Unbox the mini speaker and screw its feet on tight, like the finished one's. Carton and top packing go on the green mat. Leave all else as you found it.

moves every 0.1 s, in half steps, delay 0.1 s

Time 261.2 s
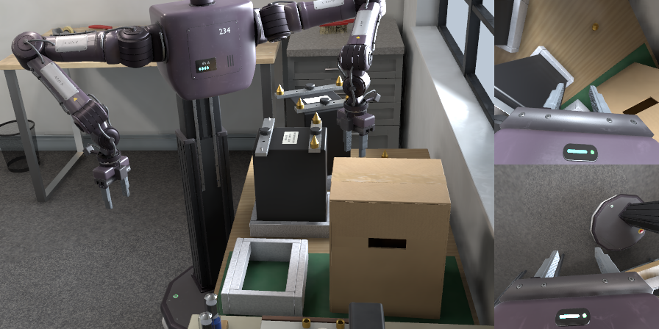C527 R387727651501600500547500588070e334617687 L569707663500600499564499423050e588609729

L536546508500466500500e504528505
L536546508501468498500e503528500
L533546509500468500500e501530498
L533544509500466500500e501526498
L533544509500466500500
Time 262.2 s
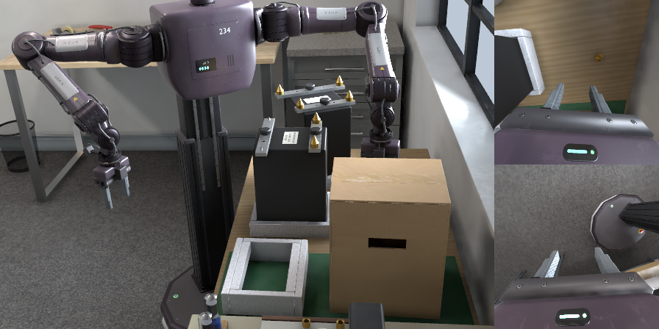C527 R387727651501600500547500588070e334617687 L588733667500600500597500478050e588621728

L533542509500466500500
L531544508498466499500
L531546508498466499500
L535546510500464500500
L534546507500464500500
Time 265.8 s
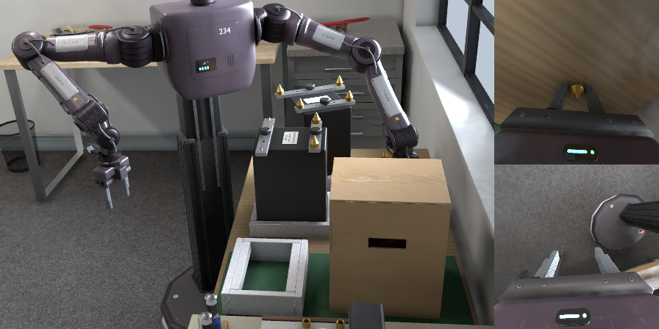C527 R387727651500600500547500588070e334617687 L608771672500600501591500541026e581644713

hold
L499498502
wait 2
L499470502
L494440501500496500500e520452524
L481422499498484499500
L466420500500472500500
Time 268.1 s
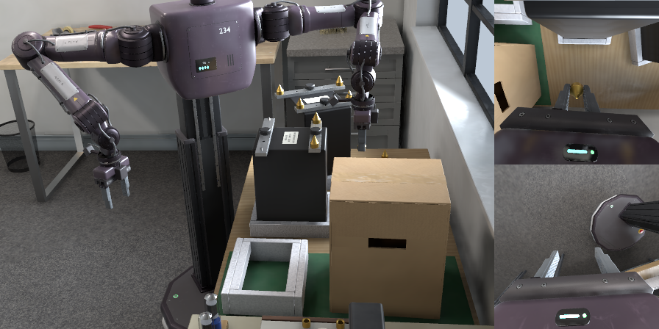C527 R387727651501600500547500588070e334617686 L570700669499600497514503599025e588618740

L440442491499464504500e499458474
L437446492500464503500e497452466
L436450493502466501500e497456463
L434454492502466501500e493452455
L431460493503464502500e489448450
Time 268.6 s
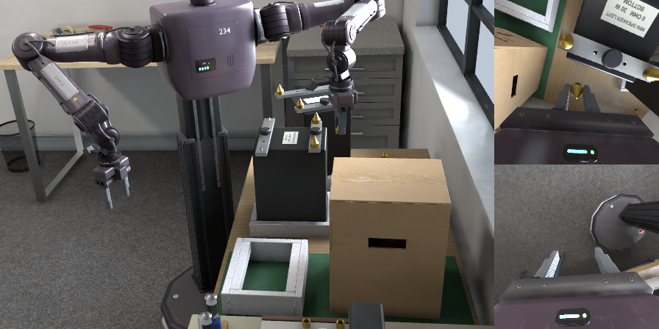C527 R386727651500600500547500588070e334617687 L553685666499600496481504598025e587606732

L430466492503464502500e484442450
L428472490504466501500e478438442
L425478491503466500500e469432441
L423484491503466500500e463436439
L424488490502464501500e461454438
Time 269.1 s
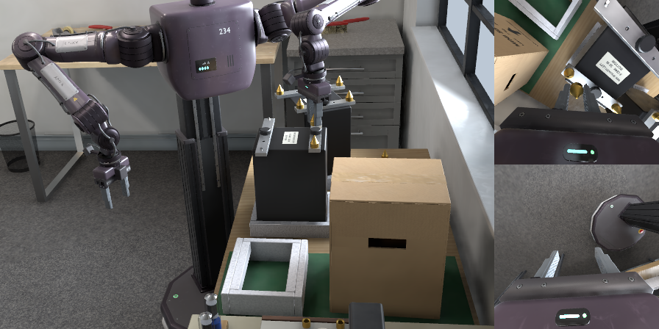C527 R387727651500600500547500588070e334617687 L533678663500600499450501587025e580589716

L421494487502464501500e465472433
L417502489502464501500e460484425
L415508488500464500500e455490421
L416514487499464502500e454498423
L422520489499468502500e454504427
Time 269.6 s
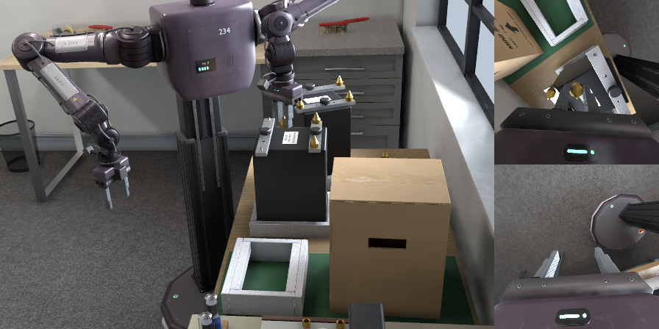C527 R386727651501600500547500588070e334617687 L511678660501600500424500565025e568584695

L434526492499474502500e457510437
L450528494499478502500
L468524497499486502500
L483520500500492500500
L493514503500496500500
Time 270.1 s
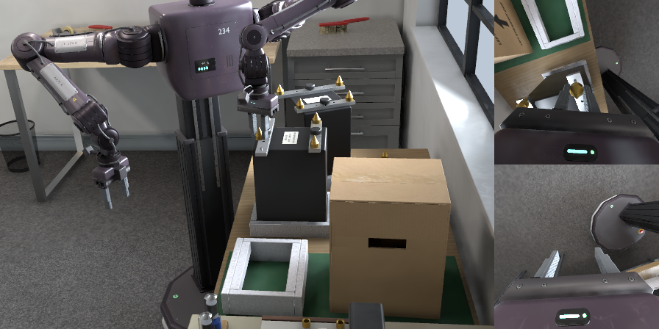C527 R386727651501600500547500588070e334617687 L496685657500600500413500549025e559587682

L499508502
L500504503
hold
hold
hold
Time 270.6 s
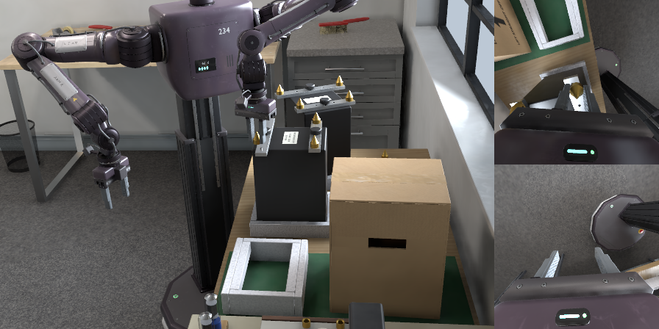C527 R386727651501600500547500588070e334617687 L495687657500600500412500548025e558588682

hold
hold
L505498503
hold
L502500504
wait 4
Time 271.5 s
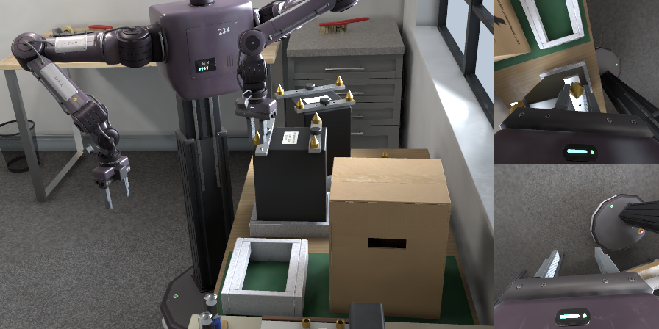C527 R386727651501600500547500588070e334617687 L496687657500600500412500548025e559588682

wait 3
L506500502
L509504501
L512510501
L512512501
L506512502
L503514502
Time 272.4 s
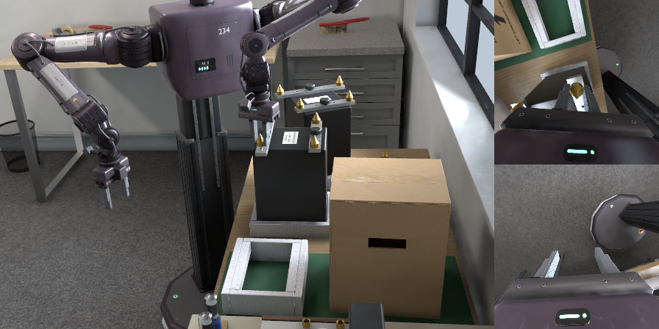C527 R386727651501600500547500588070e334617687 L498690657500600500412500548025e560590682

L500512503
L500508503
L500504503
hold
hold
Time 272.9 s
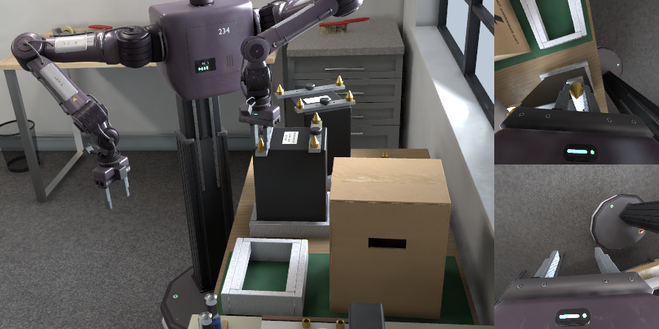C527 R386727651501600500547500588070e334617687 L498692657500600500412500548025e560591681

L502498504499546502500e495488504
L502498504499592502500
L502498504500606500500
L500498503500608500500e489478502
L500498503500608500500
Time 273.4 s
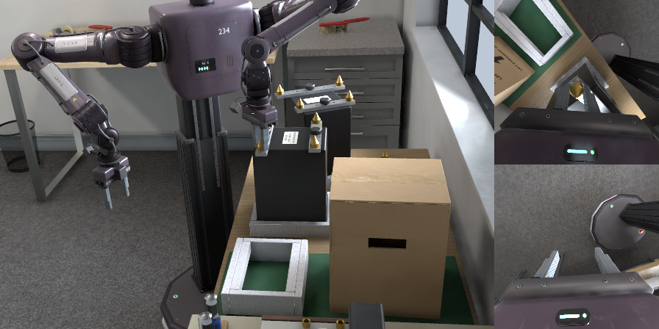C527 R386727651501600500547500588070e334617687 L498692657500600500459500591025e558587682

L502498504498610499500e486478502
L502498504499610502500
L500498503500608500500e485476504
L500498503498608499500
L502498504497608500500e485480504
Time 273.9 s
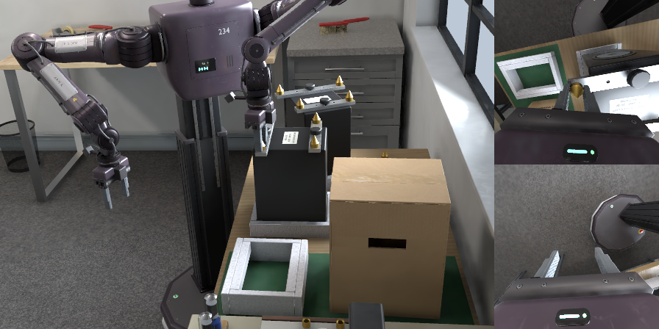C527 R386727651501600500547500588070e334617687 L498692657500600500557500582025e554581683

L502498504499610502500
L500498503500610500500e482476504
L502498504499610502500
L502498504499608502500e481478506
L502498504500608500500
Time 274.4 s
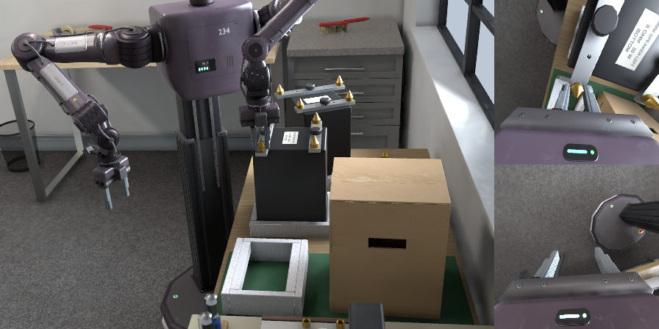C527 R386727651501600500547500588070e334617687 L498692656500600500600500492025e549575684

L502498504500608500500
L502498504500610500500e478478504
L502498504500610500500
L502498504500608500500
L502498504500608500500e473480507
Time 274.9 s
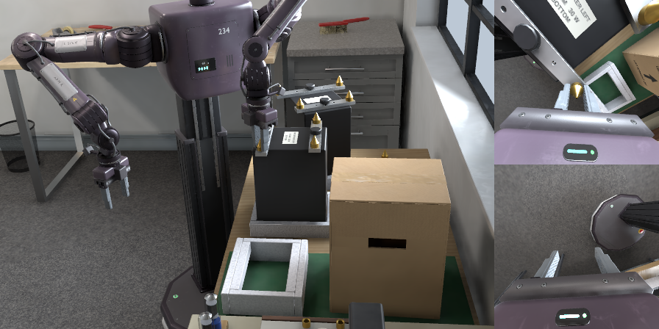C527 R386727651501600500547500588070e334617687 L498692657500600500544500410025e544569685

L502498504500610500500
L502498504500610500500
L502498504499608502500e490494500
L502498504499608502500
L502498504500608500500
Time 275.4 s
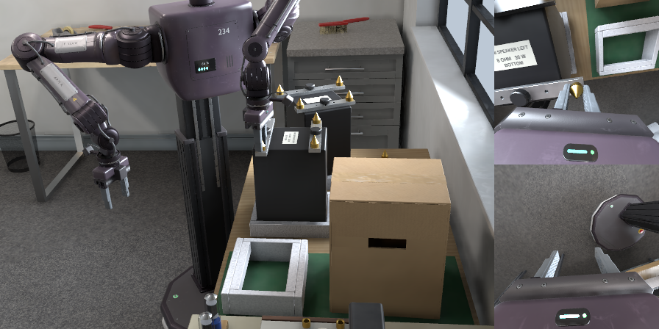C527 R386727651501600500547500588070e334617687 L498693657500600500445500416025e538565687

L502498504500602500500
L502498504500564500500
hold
hold
hold
